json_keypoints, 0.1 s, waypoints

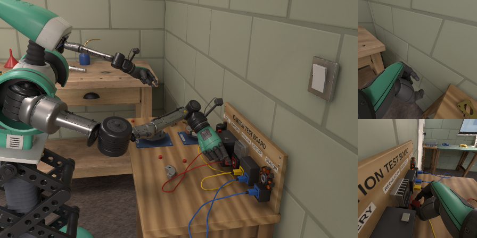R 715 -280 52, 57 -16 -81, -16 -98 8, 3, tips 15 35 123, 15 61 126, 6 45 63, -10 43 55, -22 42 51. L 558 410 143, 61 -36 -71, -50 -86 0, 15, tips 14 -26 124, 15 -68 125, 7 -43 74, -10 -41 66, -22 -39 60. Base. Camera 311 -1246 598, 21 91 -36, 98 -21 3
{"right": {"points": [647.0, -260.7, 149.5, 716.7, -268.5, 51.5, 712.9, -291.2, 53.3], "thumb": [14.5, 34.9, 123.1], "index": [15.5, 61.3, 125.6], "middle": [6.3, 44.7, 62.8], "ring": [-10.0, 43.2, 55.4], "little": [-21.7, 41.7, 50.8]}, "left": {"points": [484.2, 452.7, 227.4, 548.8, 394.5, 142.8, 566.3, 424.6, 142.7], "thumb": [14.5, -25.9, 123.9], "index": [15.3, -68.0, 125.2], "middle": [6.6, -43.3, 74.1], "ring": [-9.8, -40.6, 66.1], "little": [-21.6, -38.6, 59.8]}, "base": [0.0, 0.0, 0.000]}

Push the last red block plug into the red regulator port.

{"right": {"points": [666.1, -262.9, 160.3, 724.3, -269.4, 55.0, 721.2, -289.1, 56.5], "thumb": [22.8, 59.8, 112.6], "index": [20.5, 32.0, 111.7], "middle": [6.3, 44.7, 62.9], "ring": [-10.2, 42.7, 55.7], "little": [-20.6, 40.0, 52.5]}, "left": {"points": [486.5, 451.4, 226.5, 551.0, 393.9, 141.5, 568.5, 424.4, 141.3], "thumb": [13.7, -25.8, 123.8], "index": [15.2, -67.7, 125.1], "middle": [6.5, -43.6, 73.7], "little": [-21.4, -38.6, 59.9]}, "base": [-0.1, 0.0, -0.001]}
